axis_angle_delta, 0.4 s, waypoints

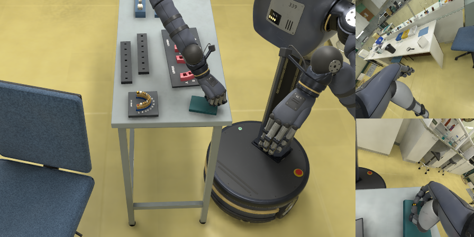R 338 -74 14, 0 0 -100, -16 99 0, 0, tips 18 35 106, 19 56 108, 6 43 69, -10 41 61, -22 40 55. L 534 298 334, 0 0 -100, -100 0 0, 96, tips 15 12 123, 21 -106 124, 4 -106 125, -13 -107 122, -28 -104 102. Base. Camera 1223 611 1178, -47 -46 -75, -73 69 3

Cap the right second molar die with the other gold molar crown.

right position: 0.7 -0.5 4.1; rotation: 0.00 -0.01 -1.00 6.3; gripper: 0.0; thumb: 0.0 0.1 0.0; index: 0.0 -0.1 -0.1; middle: 0.0 0.0 0.2; ring: 0.0 0.0 0.0; little: 0.1 0.0 0.1
left position: 0.0 0.0 0.0
base: 0.0 0.0 0.0
